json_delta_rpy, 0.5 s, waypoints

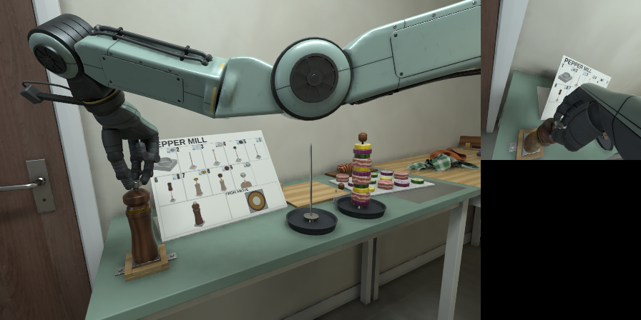R 810 136 206, 0 0 -100, 21 -98 -1, 15, tips 20 39 148, 31 73 149, 8 73 150, -13 49 72. Base. Camera 404 488 325, 40 -90 -19, -92 -39 -6

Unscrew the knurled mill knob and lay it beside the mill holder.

{"arm": {"position": {"x": 0.1, "y": -0.3, "z": -11.0}, "rotation": {"roll": 0.0, "pitch": -0.4, "yaw": 6.0}, "grip": 0.00, "thumb": {"thumb_x": 3.9, "thumb_y": 33.0, "thumb_z": -14.0}, "index": {"index_x": -3.2, "index_y": -16.2, "index_z": -6.1}, "middle": {"middle_x": -1.2, "middle_y": -17.2, "middle_z": -8.2}, "ring": {"ring_x": -1.0, "ring_y": 2.1, "ring_z": -4.7}}}
